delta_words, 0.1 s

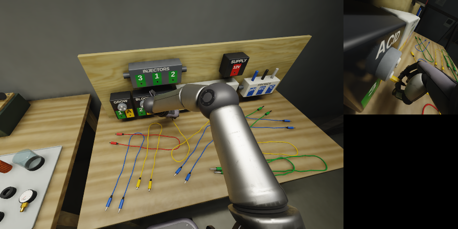R -2 546 490, -10 91 40, 99 7 10, 2, tips 13 28 91, 16 46 92, 5 38 52, -9 36 47. Base. Head -12 48. Camera 601, 0 74 67, 100 0 0

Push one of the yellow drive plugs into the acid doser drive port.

R left 2 away 7 tipaway 0 close 2t503512494i501488493m500500500r500500501 B500500500
